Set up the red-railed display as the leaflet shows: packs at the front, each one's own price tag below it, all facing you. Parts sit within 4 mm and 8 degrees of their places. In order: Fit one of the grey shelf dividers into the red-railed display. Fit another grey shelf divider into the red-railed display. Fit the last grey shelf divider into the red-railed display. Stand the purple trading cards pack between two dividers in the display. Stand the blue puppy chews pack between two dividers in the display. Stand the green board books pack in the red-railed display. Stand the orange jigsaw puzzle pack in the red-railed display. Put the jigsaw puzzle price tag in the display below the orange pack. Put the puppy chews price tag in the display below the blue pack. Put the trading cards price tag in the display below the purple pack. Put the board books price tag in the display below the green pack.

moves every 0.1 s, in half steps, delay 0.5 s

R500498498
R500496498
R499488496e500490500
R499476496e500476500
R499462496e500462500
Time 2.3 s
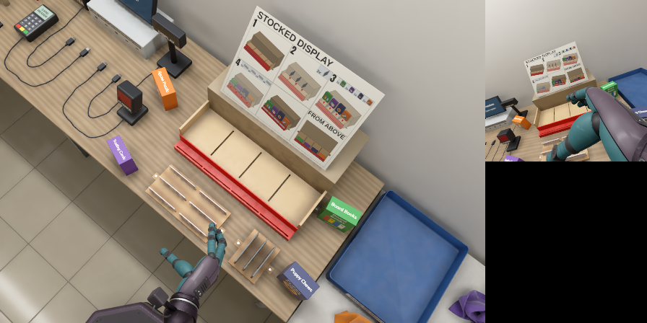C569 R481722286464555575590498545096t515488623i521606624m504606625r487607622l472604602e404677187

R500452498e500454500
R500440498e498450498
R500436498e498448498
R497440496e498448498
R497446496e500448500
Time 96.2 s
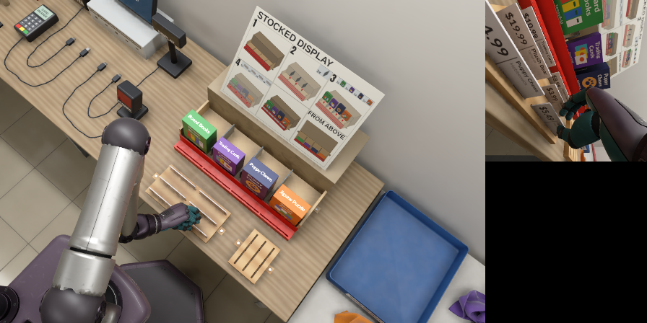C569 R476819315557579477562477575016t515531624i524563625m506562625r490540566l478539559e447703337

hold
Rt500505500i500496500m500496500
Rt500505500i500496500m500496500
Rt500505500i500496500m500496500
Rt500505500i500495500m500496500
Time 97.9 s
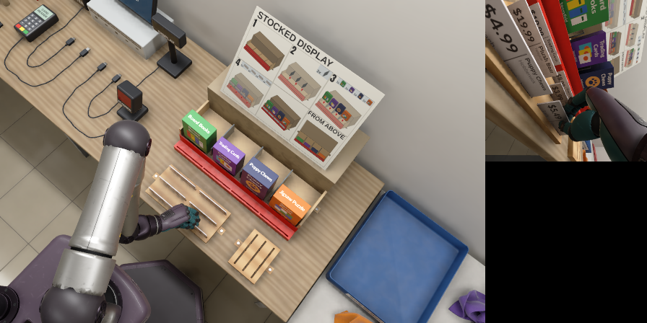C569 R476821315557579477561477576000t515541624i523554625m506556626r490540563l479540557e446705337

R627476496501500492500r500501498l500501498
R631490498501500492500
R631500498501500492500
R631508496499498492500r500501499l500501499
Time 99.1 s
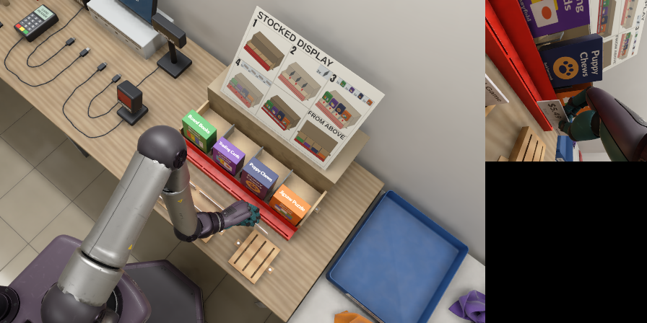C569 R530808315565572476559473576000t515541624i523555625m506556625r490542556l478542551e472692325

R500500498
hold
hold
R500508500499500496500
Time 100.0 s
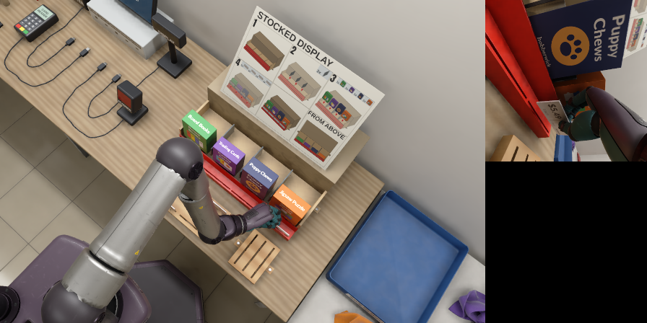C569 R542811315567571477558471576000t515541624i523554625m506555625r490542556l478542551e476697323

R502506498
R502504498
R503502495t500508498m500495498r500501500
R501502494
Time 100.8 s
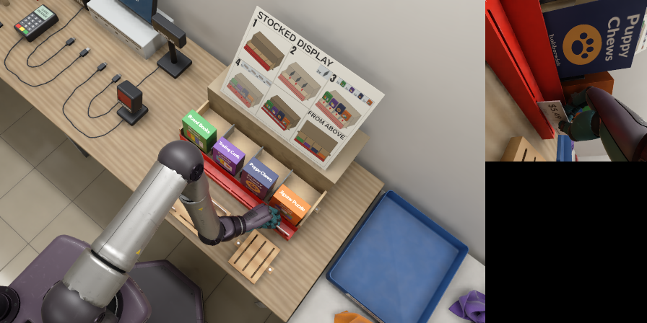C569 R542815315569569477556469577000t515541624i523554625m506555625r490542556l478542551e476703324

R502512502514498500500
R508514499518498499500
R508510499520496499500
R506508497520496499500
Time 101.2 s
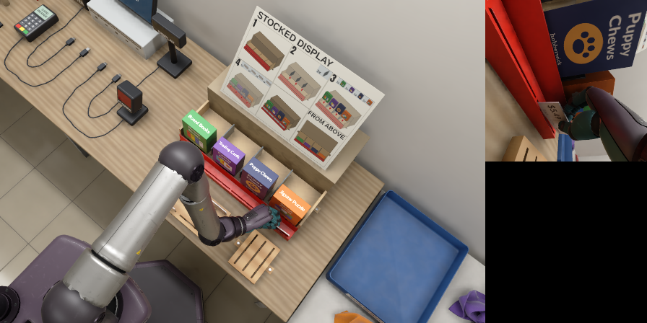C569 R542816315569569478556469576000t515540625i523554625m507555625r490543556l478542551e476703324

hold
hold
Rt502508497i500497499m499493496
hold
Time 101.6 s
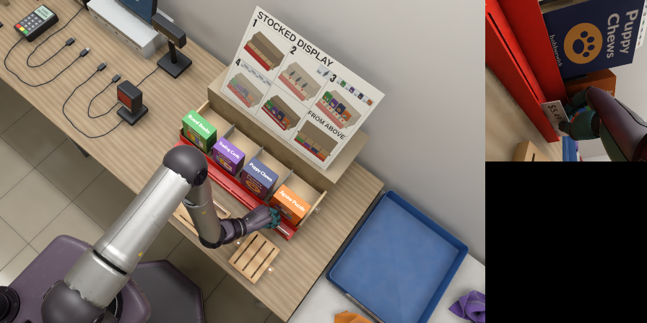C569 R543818316569570484556462574000t514540625i523553625m507556626r490543556l478542551e478706323

hold
Rt501504499i500499499m500496498
Rt500500501i499500500m500500501
Rt500498500i500502500m500502500
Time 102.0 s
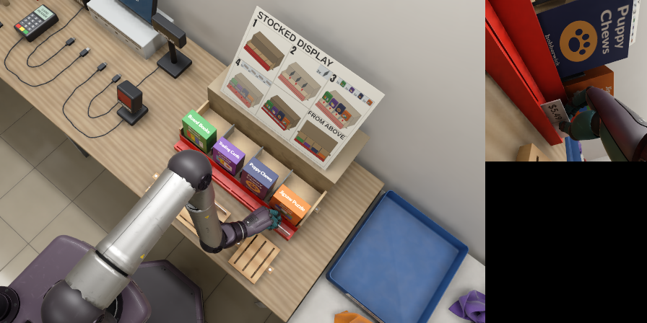C569 R543819316570571490554457572000t513540624i523553625m507557626r490543556l478542551e481709321

Ri500502500
hold
Rt500497500i500503500m500503500
Rt500496500m500504500
Rm500505500
R500498500t500499500
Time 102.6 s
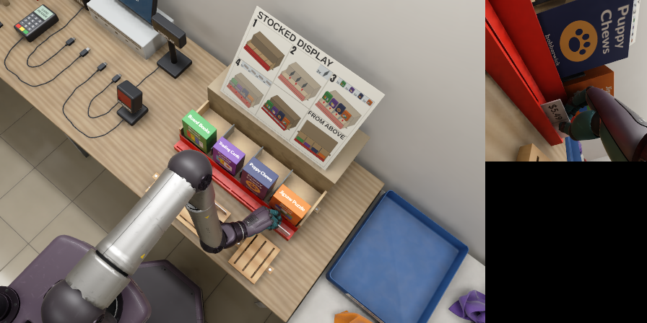C569 R543819316570571490554457572002t513539625i523554625m507558626r490543556l478542551e481709321

Rm501505501
R500490500m501505502
R500478500m501506502
R500462500
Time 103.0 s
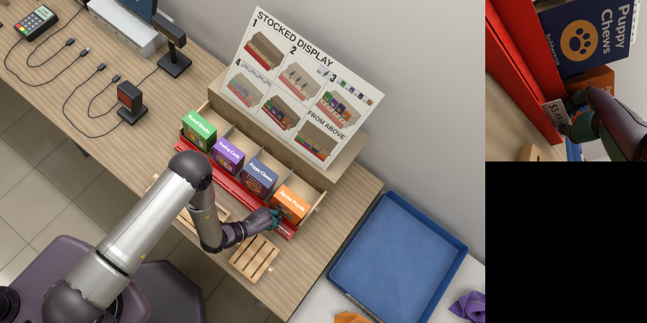C569 R543819316570571490554457572007t513536624i523557625m507559625r490543556l478542551e481709321

R497450496m500505502
R492448489t501499500m500501501
R484454478m499496500r500499502l500499501
R469468481t501496500i500504501m499497499r500497503l500499503
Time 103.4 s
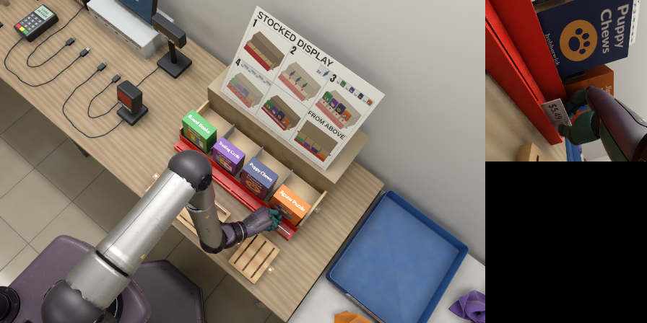C569 R543819316570571490554457572009t513535624i523558625m507560625r490543556l478542551e481709321

R448484494498500502500t501497500r500498506l501498505
R423496512497502505500m500500499r500500505l501499503
R398502524495502505500r500500503l501498504
R377502529493502505500i500501500r500500502
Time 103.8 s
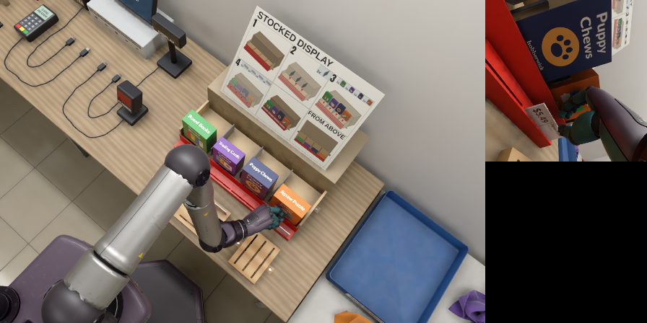C569 R542811315570571490554457572012t513535624i523558625m507566627r490543556l478542551e480702322

R367502531493500507500r500500502l501499503
R364502533493500507500r500500502
R364502533493502507500r500500502
R364504533493502507500l500500501
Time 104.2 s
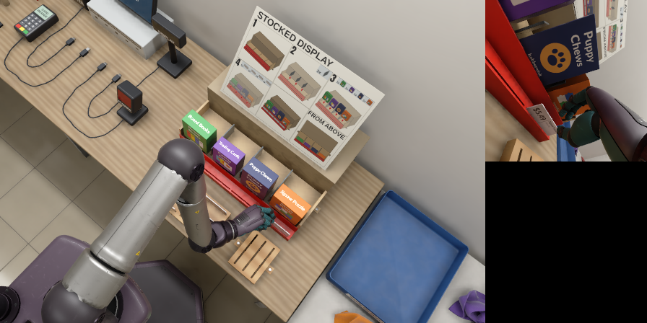C569 R533808315569572489555458572016t514532624i523561626m506563626r490541562l478540556e477698323

R364502533493502507500r500499501
R363502531493500507500e440492517
R365502531493500507500e440490515
R365504531493500507500
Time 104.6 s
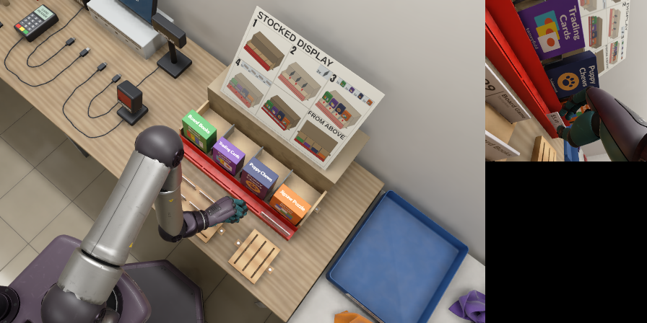C569 R511809321566574486557463574016t514532624i523562626m507563625r490541564l479539559e466695329

R366504533493502507500
R367506533493502509500
R373508532493502507500
R393514525495500507500
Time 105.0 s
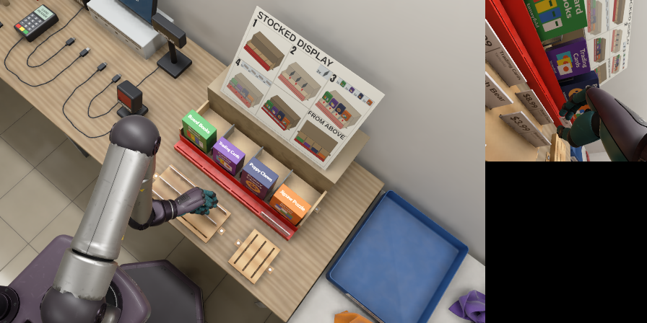C569 R487809327563576482559469575016t514532624i523562626m507563625r490540566l479539560e453693333

R420526517495500505500
R451536510
R476540504
R492540499
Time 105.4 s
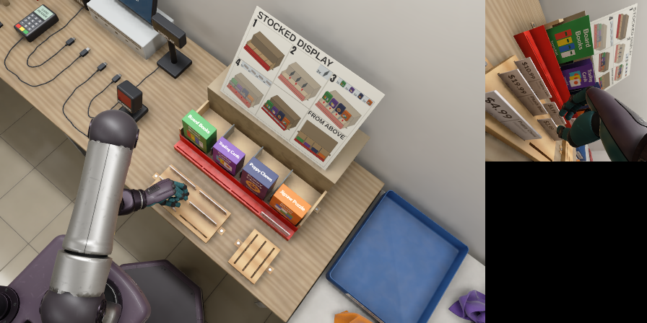C569 R464810333559578479561474575016t514532624i523562626m507563626r490540566l479539560e443692336

R500538498
R502532498
hold
hold
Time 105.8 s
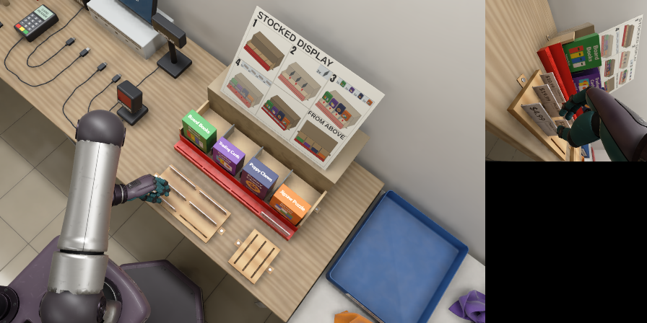C569 R450815337557578477561478576016t514532624i523562626m507563626r490540566l479539560e435696337

hold
R499500496
hold
Rt501505500i500494500m500494500
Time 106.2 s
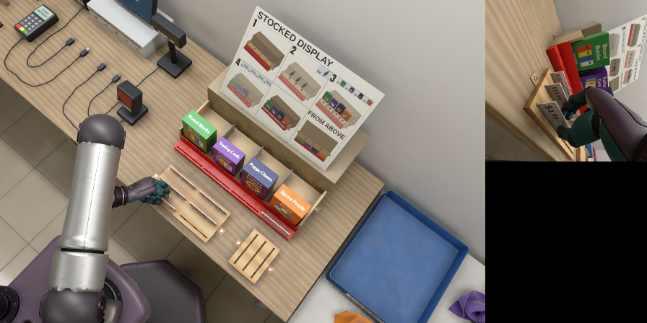C569 R450821337557578476561478576016t514532624i523562626m507563626r490540566l479539560e433702338

hold
Rt500505500i500494500m500494500
Rt500505500i500493500m500494500
Rt500505500i500494500m500494500
Rt500505500i500495499
Rt500504498m499498498
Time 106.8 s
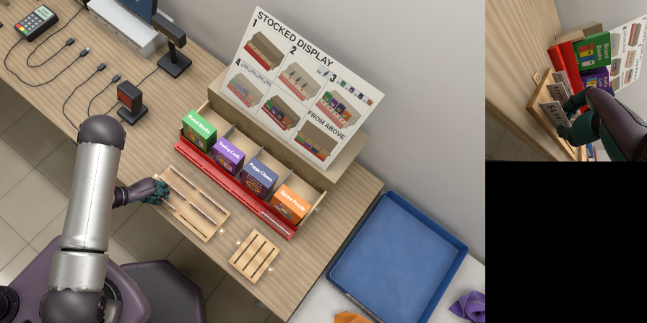C569 R450822337557579477561478576011t515534625i524560626m507560626r490540566l479539560e433703338

Rt501509496i499496498m499497497r500501498l500501498
R502496498t501510496m499496497r500500497l501500497
R502476498i499495498r500500497l501500497
R508454497r500500497l501501497
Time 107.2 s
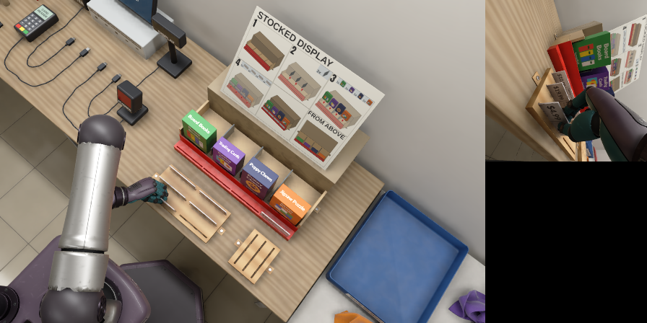C569 R450822337557579477561478576000t515538625i524553626m507554626r490540566l479539560e433703338

R526436498r500500497l501500498
R552428496500500498500r500500497l500500498e538430484
R584432495499500494500r500500497l500500498e556430481
R608442493501500494500e563440478
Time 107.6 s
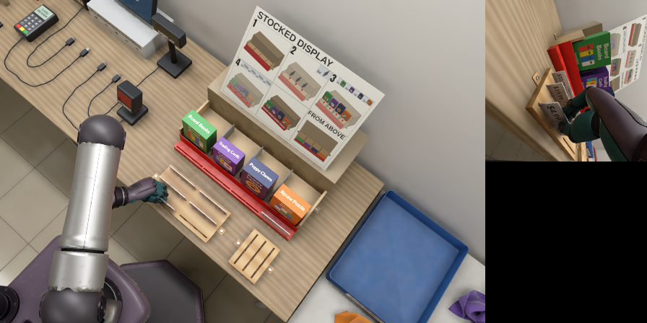C569 R450822337557579477561478576000t515539624i524552626m506554625r490540563l479539557e433703338

R624456493501500492500r500501498l500501498
R631468494501500492500
R635476493499500492500
R635480493499500492500i498495498r500501498l500501499
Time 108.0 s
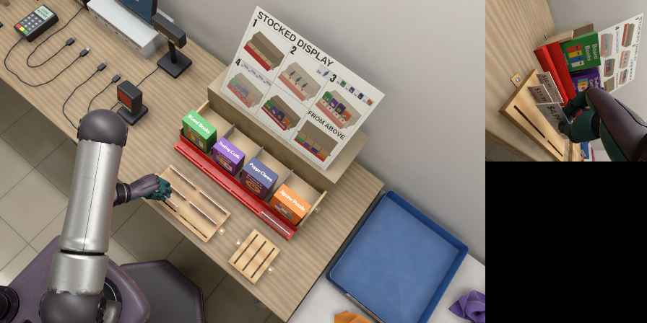C569 R455811337558578477561478576000t515539624i525552626m506554625r490540560l479539555e436694337

R637484493499500492500
R635488493501498492500
R631492494501498492500r499502499l500501499
R622500493
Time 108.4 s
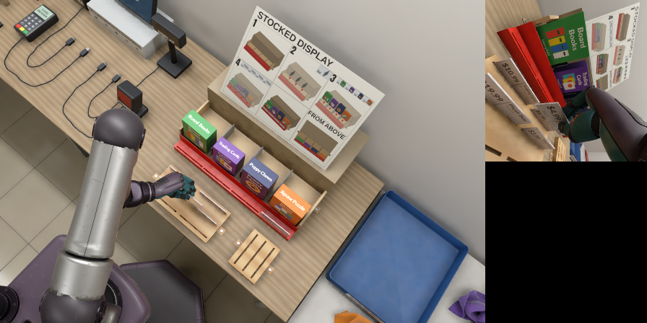C569 R476804336561576477560475576000t515539624i525552626m506554625r490541558l479541552e447685333

R598518495499500494500
R570536495
R540550498
R520554497
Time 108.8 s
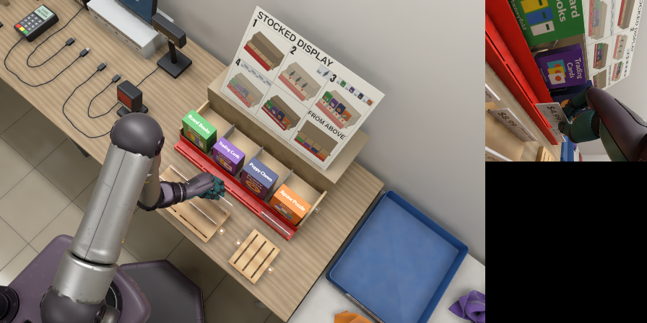C569 R500801335564573476559473576000t515539624i524552626m506554625r490542556l478541551e457682329

R508540497
hold
hold
R500500498502500500500
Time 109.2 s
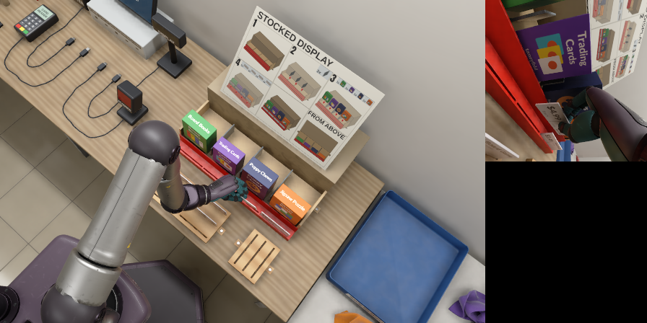C569 R517806334567571476558472577000t515539624i524552626m506554625r490543556l478542551e465688327

hold
hold
R500506502504504497500
R500512502505508495500
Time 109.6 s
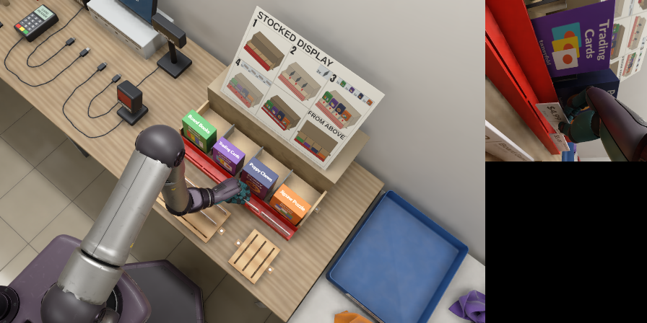C569 R518811334567571476558472577000t515539624i524552625m506554625r490543556l478542551e466693328

R500514502
R500512500
R500510498
R500508498
R502506498e510508496
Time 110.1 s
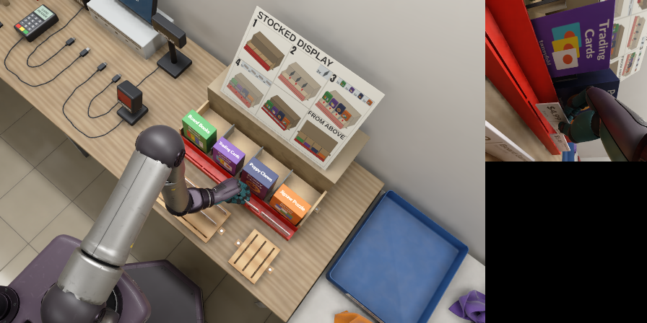C569 R518812335567570476558471576000t515539624i524552625m506554625r490543556l478542551e466694328

R504502497e508506497
R503502493e508504497
hold
R499502496
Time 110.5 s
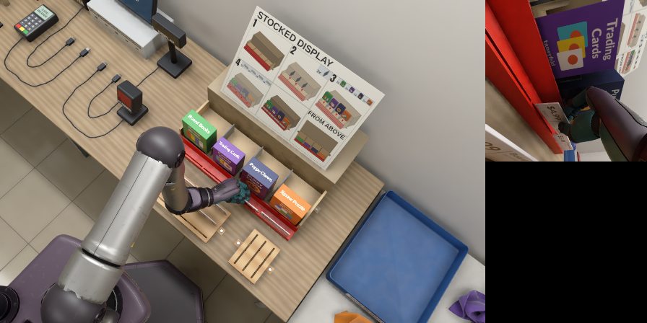C569 R518814335567570476560468574000t515539624i524552625m506554625r490543556l478542551e466697329

R498504500502500502500
R498508502506500501500
R501510504510500500500
R504512501516498500500
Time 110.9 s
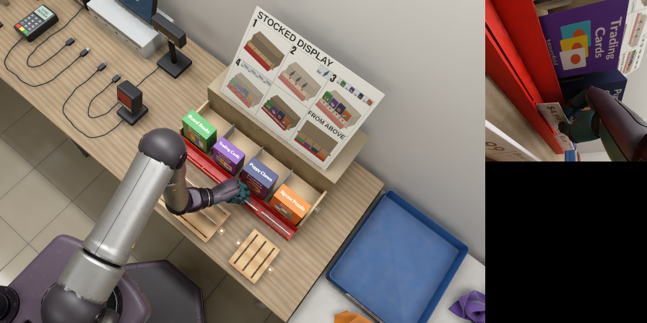C569 R518815335568570476560468574000t515539624i524552625m506554625r490543556l478542551e467698329

R508512501520496499500
R508510497520496499500
R506506499520498499500
hold
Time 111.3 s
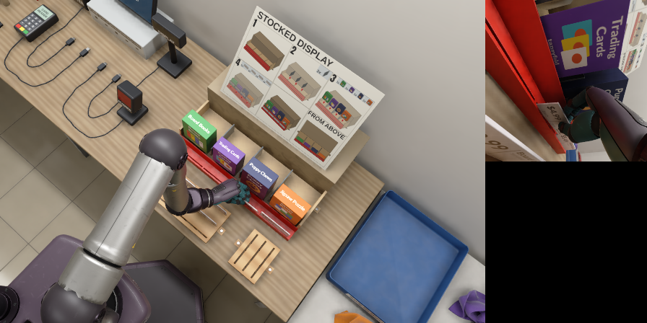C569 R518816335567570476560468573000t515539624i524552625m506554625r490543556l478542551e467699329

hold
R500500498t503509497i499497499m500493497
hold
hold
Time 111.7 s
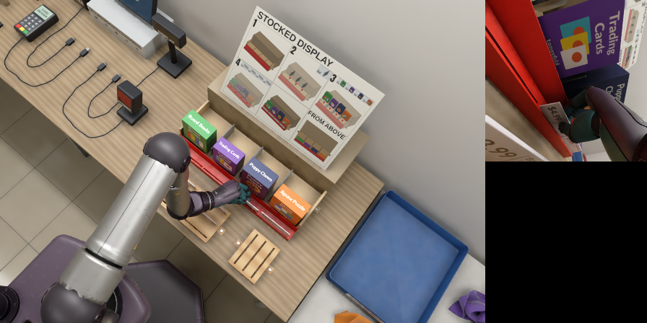C569 R519818336568572484559460571000t514539624i524551625m506555626r490543556l478542551e469703328

Rt502505499i500498500m500496499
Rt499500500i500499500m499500500
Rt500498500i500502500m499502500
hold
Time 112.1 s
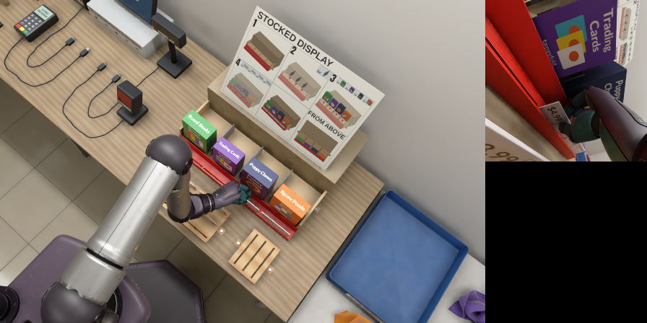C569 R519819336568573489558456568000t513539624i524551625m506555626r490543556l478542551e470704328

hold
hold
hold
hold
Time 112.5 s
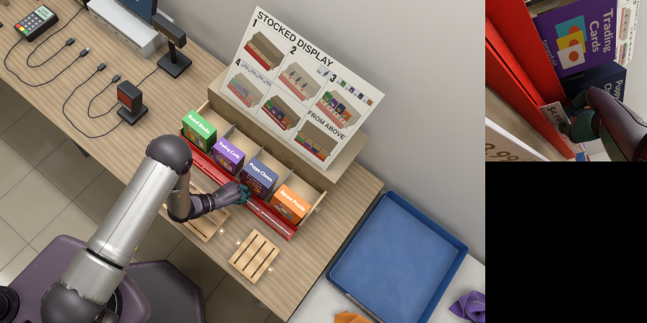C569 R519819336568572489558456568000t513538624i524551626m507555626r490543556l478542551e470704328

Rt500497500i500503500m500503500
hold
Rt500498500i500505500r500499501l500499501
Rt501500500m501501500r500499502
R502490498m501501500
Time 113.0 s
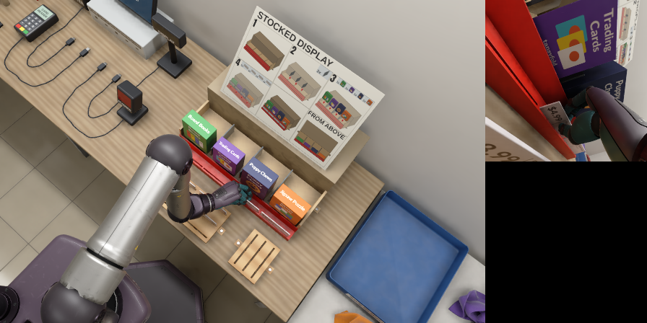C569 R519819336568572489558456568004t513537624i524553626m506557626r490543556l478542551e470704328

R502476498l501500501
R500462498m500502500r500500501
R497452494
R492450487
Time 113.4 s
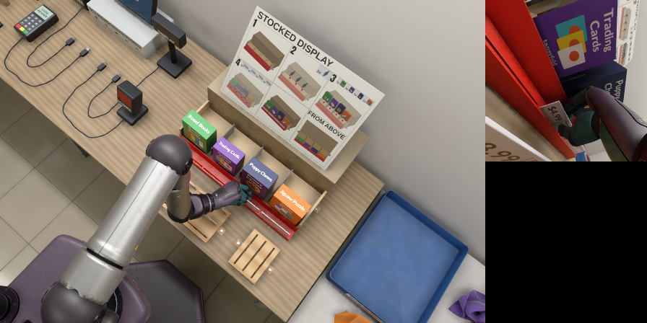C569 R519819336568572489558456568009t513534624i524556626m506559626r490543556l478542551e470704328

R486454478m500499500r500500501l500499501
R471468482t500497501i500503500m500502500r500499504l500500503
R453484499496498503500r500499505l501498505
R430498521495498505500t501497500i500503500r500499505
